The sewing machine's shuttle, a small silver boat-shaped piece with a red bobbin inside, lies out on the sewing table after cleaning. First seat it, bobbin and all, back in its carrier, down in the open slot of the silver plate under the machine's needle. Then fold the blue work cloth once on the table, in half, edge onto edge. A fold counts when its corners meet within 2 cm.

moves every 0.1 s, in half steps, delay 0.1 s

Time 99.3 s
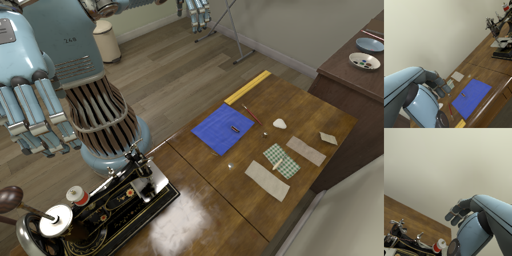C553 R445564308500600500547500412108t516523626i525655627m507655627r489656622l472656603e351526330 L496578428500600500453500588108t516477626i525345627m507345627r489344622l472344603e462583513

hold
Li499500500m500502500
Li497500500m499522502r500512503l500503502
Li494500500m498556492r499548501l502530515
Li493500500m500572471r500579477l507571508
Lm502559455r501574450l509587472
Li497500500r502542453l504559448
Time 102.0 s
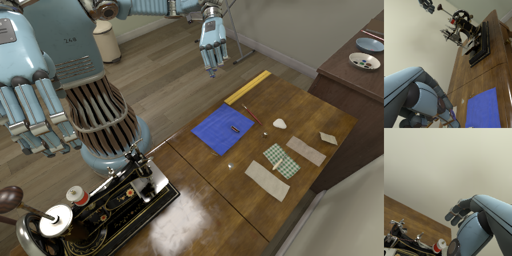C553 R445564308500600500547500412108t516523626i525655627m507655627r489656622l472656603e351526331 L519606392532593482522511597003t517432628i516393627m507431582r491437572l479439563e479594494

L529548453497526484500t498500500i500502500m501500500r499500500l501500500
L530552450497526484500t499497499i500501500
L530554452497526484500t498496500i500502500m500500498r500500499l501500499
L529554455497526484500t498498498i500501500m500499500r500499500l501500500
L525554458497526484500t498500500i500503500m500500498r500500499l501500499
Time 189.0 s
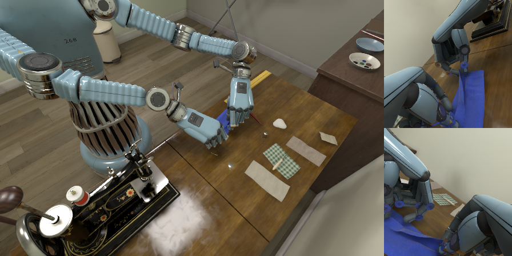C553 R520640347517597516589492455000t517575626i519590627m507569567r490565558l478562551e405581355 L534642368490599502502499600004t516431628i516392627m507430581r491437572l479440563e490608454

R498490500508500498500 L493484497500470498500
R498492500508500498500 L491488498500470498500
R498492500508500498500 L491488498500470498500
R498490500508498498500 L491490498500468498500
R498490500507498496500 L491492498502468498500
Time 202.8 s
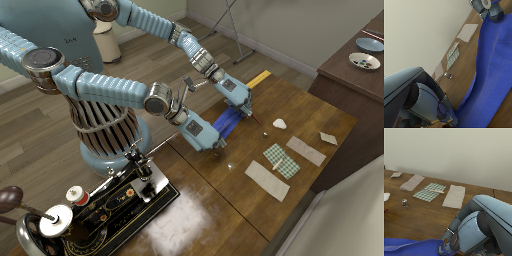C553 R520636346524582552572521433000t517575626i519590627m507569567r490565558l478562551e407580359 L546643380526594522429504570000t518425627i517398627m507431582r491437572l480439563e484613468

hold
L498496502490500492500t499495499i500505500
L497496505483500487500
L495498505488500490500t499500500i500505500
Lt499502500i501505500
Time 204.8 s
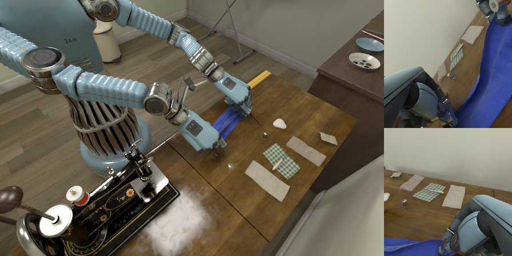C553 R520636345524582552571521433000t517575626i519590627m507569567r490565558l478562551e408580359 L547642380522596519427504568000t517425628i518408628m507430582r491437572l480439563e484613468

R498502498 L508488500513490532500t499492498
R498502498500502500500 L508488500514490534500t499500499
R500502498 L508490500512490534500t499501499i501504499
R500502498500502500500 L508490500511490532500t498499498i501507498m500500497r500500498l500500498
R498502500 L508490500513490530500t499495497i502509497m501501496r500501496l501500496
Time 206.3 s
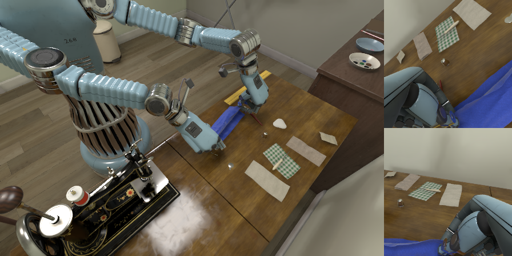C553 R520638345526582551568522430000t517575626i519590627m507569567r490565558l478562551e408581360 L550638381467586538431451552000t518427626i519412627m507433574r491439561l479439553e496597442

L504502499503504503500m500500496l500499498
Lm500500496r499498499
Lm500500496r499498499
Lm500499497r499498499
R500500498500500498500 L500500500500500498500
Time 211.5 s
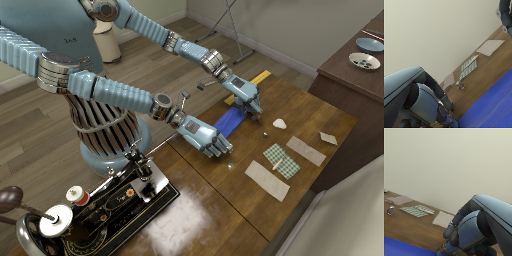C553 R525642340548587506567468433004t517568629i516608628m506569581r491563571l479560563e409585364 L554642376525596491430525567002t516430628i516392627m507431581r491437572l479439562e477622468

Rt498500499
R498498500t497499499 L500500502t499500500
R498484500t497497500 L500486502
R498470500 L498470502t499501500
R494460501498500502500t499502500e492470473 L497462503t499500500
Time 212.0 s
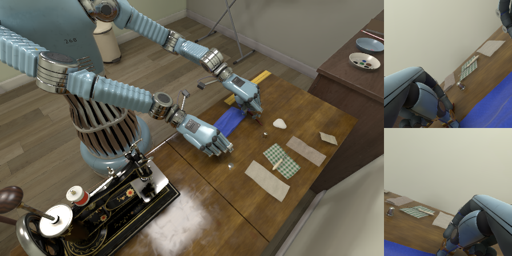C553 R526640340548587506567468433009t516564628i516609628m506570581r491563571l479560563e409584363 L555641376525596491430524567006t516433628i516391627m506429582r491437572l479439562e477621468

R489458505499498506500e486470464 L493460506499502504500
R480456511501496512500t500504500e482458457 L489454515498508511500
R470450521502494520500t499502500e480438457 L484448522497514515500t499498500
R463448527502494526500t499502500 L479444527496516519500
R461450527502494526500 L477444527496514519500
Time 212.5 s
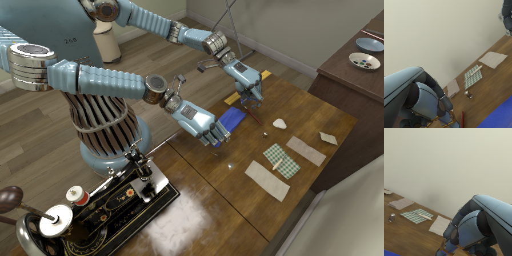C553 R520628344538592508572476435007t517566629i516609628m506570581r491563571l479560563e405573353 L551629380516598488433520572007t516434629i516391627m506430582r491437572l479439562e481613474

R466462524503494522500 L480454523498512517500
R475472516501496516500 L487468515499510513500
R485484507500498510500 L493484508499506506500
R495494503501498504500 L497494503
hold
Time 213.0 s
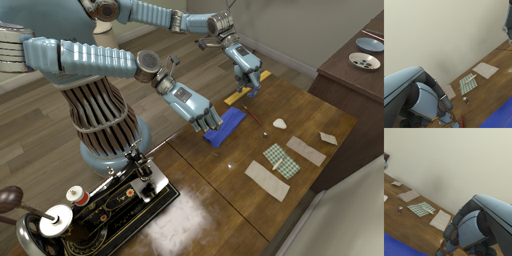C553 R513620349523597509577488437006t517567629i516609628m506569581r491563571l479560563e402558350 L547620384504599485438514577007t516434629i516391627m506430582r491437572l479439562e484604480

hold
hold
hold
hold
hold
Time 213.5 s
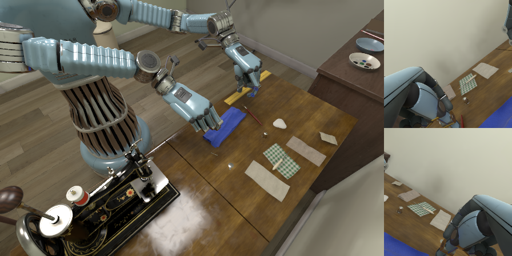C553 R513620348523597510577488437006t517567629i516609628m506569581r491563572l479560563e402558350 L547620384504599485438514577007t516434629i516391627m506430582r491437572l479439562e484604480

hold
hold
hold
hold
hold
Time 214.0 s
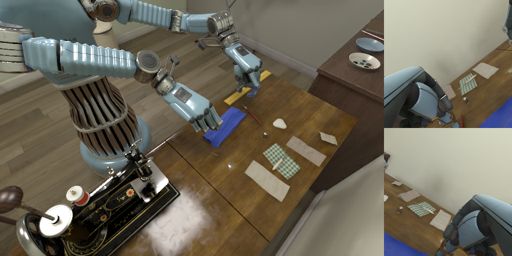C553 R513620348523597510577488437006t517567629i516609628m506569581r491563572l479560563e402558350 L547620384504599485438514577007t516434629i516391627m506430582r491437572l479439562e484604480

done
